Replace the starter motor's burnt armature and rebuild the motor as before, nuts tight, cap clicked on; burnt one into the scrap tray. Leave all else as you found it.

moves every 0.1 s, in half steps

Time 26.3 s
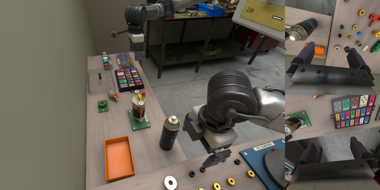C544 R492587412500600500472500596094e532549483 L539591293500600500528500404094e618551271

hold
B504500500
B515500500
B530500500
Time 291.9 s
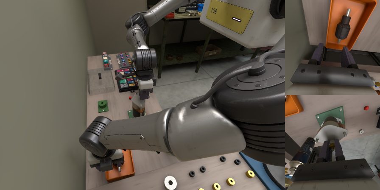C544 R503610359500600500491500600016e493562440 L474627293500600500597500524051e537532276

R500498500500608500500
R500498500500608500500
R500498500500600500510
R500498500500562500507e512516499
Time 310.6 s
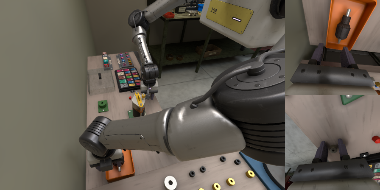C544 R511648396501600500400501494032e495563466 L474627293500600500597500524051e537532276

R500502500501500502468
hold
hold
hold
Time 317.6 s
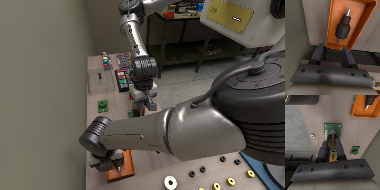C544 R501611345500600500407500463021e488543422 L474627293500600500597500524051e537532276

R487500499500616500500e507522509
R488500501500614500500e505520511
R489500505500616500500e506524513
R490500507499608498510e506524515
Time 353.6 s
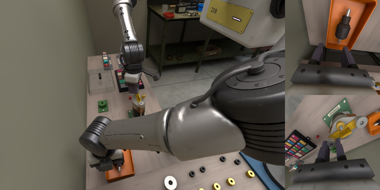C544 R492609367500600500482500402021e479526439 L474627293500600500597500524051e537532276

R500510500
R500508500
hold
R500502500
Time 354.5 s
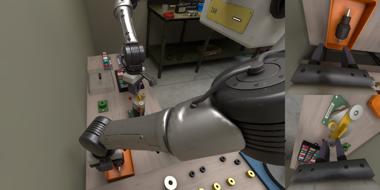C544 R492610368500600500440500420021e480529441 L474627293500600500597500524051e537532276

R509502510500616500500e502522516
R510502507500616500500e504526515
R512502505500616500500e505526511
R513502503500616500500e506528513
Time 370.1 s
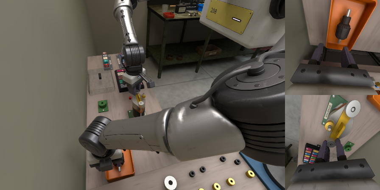C544 R492611368500600500431500428021e480529441 L474627293500600500597500524051e537532276

R513500509500618500500
R514500504500620500500e504522513
R513500503500620500500e505522509
R514500498500618500500e507526509
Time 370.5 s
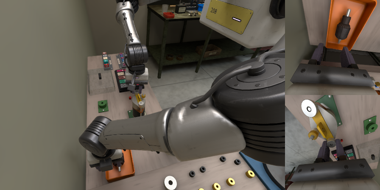C544 R495611369500600500400500509021e481534444 L474627293500600500597500524051e537532276

R512500497500616500500e508530506
R511500495500608500500e507528504
R505500496500568500500
R502500499500524500500
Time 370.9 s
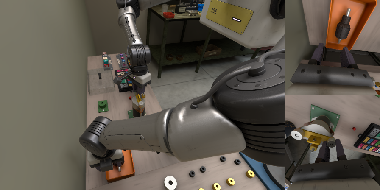C544 R497611368500600500432500573021e482540445 L474627293500600500597500524051e537532275

hold
hold
R501500502500500500510
R501500502500500500507
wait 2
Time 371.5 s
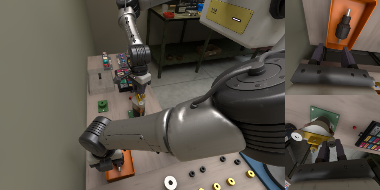C544 R497611368500600500433500574025e482540445 L474627293500600500597500524051e537532275

hold
hold
R498498499500492500500
R494500502500456500500
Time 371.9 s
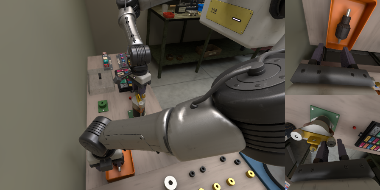C544 R497611369500600500431500573028e482540445 L474627293500600500597500524051e537532276

R491500505500418500500
R491500505500402500500e493472496
R491500505500400500500e493470496
R490500501500398500500e494474493
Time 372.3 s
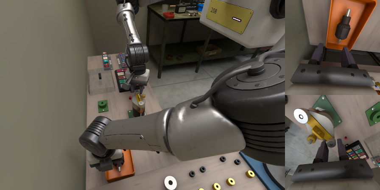C544 R495611370500600500401500513028e481535444 L474627293500600500597500524051e537532276

R489500499500398500500e495476489
R489500497500398500500e496478487
R488498495500396500500e498480484
R492500492500398500500e498482486
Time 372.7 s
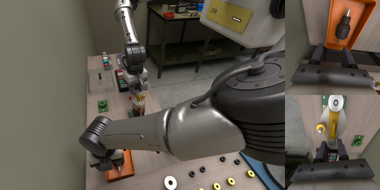C544 R493611369500600500415500447028e480530442 L474627293500600500597500524051e537532276

R493500491500406500472e499484482
R496500495500440500500
hold
hold
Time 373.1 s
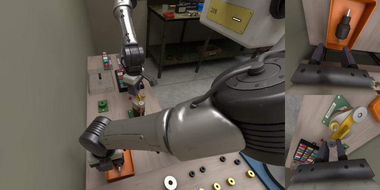C544 R492611368500600500456500410024e480527439 L474627293500600500597500524051e537532276

hold
hold
R502500501500506500500
R504500505500542500500
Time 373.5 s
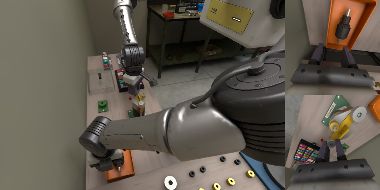C544 R492611368500600500454500411021e480528439 L474627293500600500597500524051e537532276

R507500509500582500500
R508500508500600500500
R510500507500602500500e503516510
R512500505500602500500e503516510
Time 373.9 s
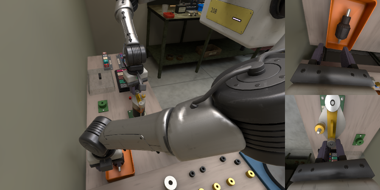C544 R493611369500600500408500461021e480531442 L474627293500600500597500524051e537532276

R511500503500602500500e505522509
R512500499500602500500e505524509
R512500497500604500500e506524507
R509500495500602500500e507526504
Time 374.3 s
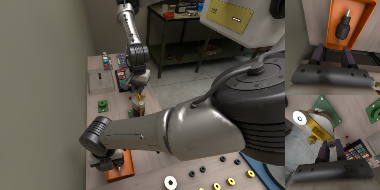C544 R496611369500600500407500537021e481537444 L474627293500600500597500524051e537532276

R509500493500594500510e507524504
R505500496500560500507
hold
hold
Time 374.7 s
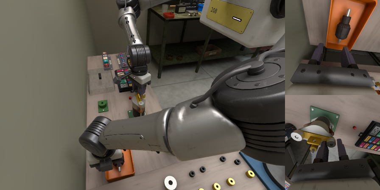C544 R497611369500600500433499574031e482540445 L474627293500600500597500524051e537532276

R500500500500492500500
R496500501500458500500
R491500505500418500500
R489500505500400500500e491470496
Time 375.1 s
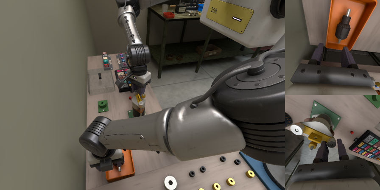C544 R496611369500600500413499549028e482538445 L474627293500600500597500524051e537532276

R491500505500398500500e492470494
R490498501500398500500e494474493
R489500499502398499500e495474489
R489500497500396500500
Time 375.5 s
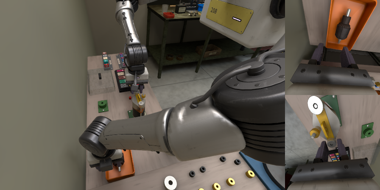C544 R494611369500600500401500484028e480532443 L474627293500600500597500524051e537532276

R488500495500398500500
R492500492500398500500
R493500491500404500472e498478480
R496500495500442500500e499486488
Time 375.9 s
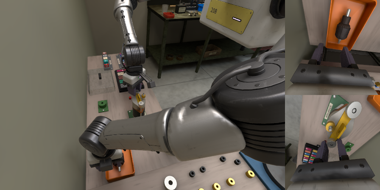C544 R492611368500600500448500415028e480528439 L474627293500600500597500524051e537532276

R498500499500480500500
R502500499500496500500
R500498500
hold
